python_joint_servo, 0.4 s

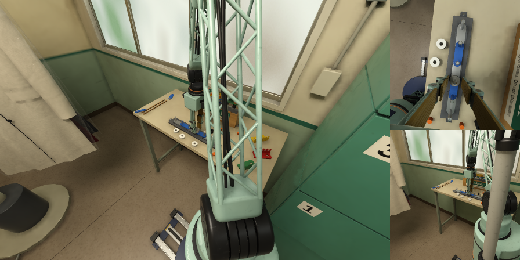R joints 44 28 128 0 24 -44, 444 -402 58, 0 0 -100, 0 -100 0, 45. Torso joints 80. Base. Camera 32 144 665, 45 -58 -68, -79 -61 0
arm.servo_j([0.772, 0.491, 2.238, 0.005, 0.412, -0.773])
arm.gripper.move(0.045)
torso.move(0.080)
base.move(0.000, 0.000, 0.000)

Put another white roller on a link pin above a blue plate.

arm.servo_j([0.749, 0.387, 2.315, 0.004, 0.439, -0.749])
arm.gripper.move(0.052)
